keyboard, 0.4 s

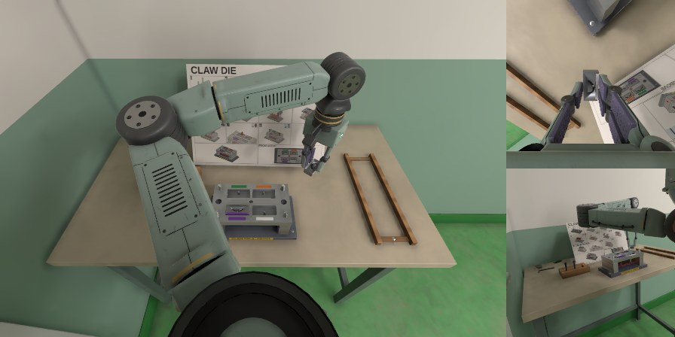R 169 452 415, 0 100 0, -76 0 65, 26. Base. Head 0 49. Camera 545, 0 76 66, 100 0 0

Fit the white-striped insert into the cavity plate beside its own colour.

> a29 r33 s29 i1 q27 j1 x8
